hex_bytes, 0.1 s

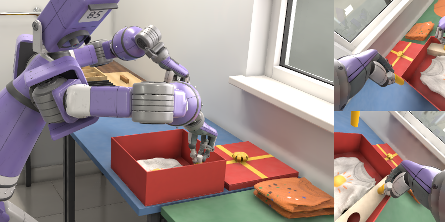R 134 634 1478, 0 100 0, 69 0 73, 14, tips 15 30 124, 24 59 125, 7 59 125, -10 43 56. L 62 524 1746, 0 100 0, -100 0 -5, 14, tips 16 -30 125, 25 -57 126, 7 -60 126, -10 -43 56. Base. Camera 753, 2 32 95, 100 -6 0

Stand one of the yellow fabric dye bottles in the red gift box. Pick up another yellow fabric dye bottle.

80980982E800800800FFF800800800800800800800800800800800800800800800800800800FFF80080080080080080080480B7F2800800800800800800
